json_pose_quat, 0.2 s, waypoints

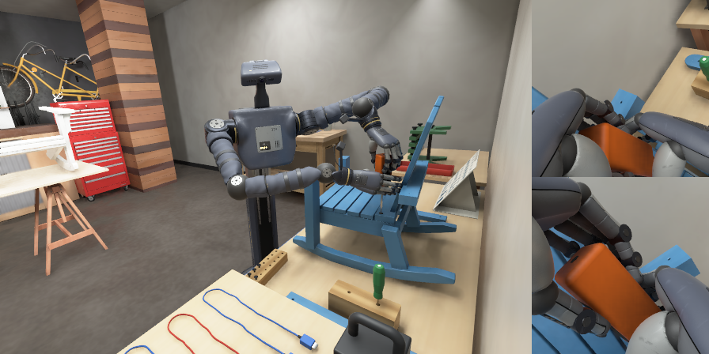R 544 281 352, -17 95 -27, 98 18 0, 66, tips 15 6 124, 21 88 125, 4 87 125, -12 102 121, -28 90 109. L 551 243 401, 0 2 -100, -100 -9 0, 37, tips 7 -20 124, 23 -68 125, 6 -75 126, -13 -75 122, -27 -69 109. Base. Camera 1236 -391 664, -91 29 -30, 33 94 -7
{"right": {"position": [0.544, 0.281, 0.352], "rotation": [0.464, -0.508, -0.612, -0.390], "gripper": 0.066, "thumb": [0.015, 0.006, 0.124], "index": [0.021, 0.088, 0.125], "middle": [0.004, 0.087, 0.125], "ring": [-0.012, 0.102, 0.121], "little": [-0.028, 0.090, 0.109]}, "left": {"position": [0.551, 0.243, 0.401], "rotation": [0.007, -0.739, 0.674, 0.004], "gripper": 0.037, "thumb": [0.007, -0.020, 0.124], "index": [0.023, -0.068, 0.125], "middle": [0.006, -0.075, 0.126], "ring": [-0.013, -0.075, 0.122], "little": [-0.027, -0.069, 0.109]}, "base": [0.000, 0.000, 0.000]}

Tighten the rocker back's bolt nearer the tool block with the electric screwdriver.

{"right": {"position": [0.548, 0.267, 0.356], "rotation": [0.465, -0.507, -0.612, -0.389], "gripper": 0.068, "thumb": [0.015, 0.005, 0.124], "index": [0.021, 0.088, 0.126], "middle": [0.004, 0.088, 0.125], "ring": [-0.012, 0.107, 0.121], "little": [-0.027, 0.090, 0.109]}, "left": {"position": [0.553, 0.244, 0.400], "rotation": [0.008, -0.743, 0.669, 0.005], "gripper": 0.022, "thumb": [0.019, -0.051, 0.116], "index": [0.021, -0.056, 0.121], "middle": [0.005, -0.064, 0.123], "ring": [-0.012, -0.069, 0.121]}}
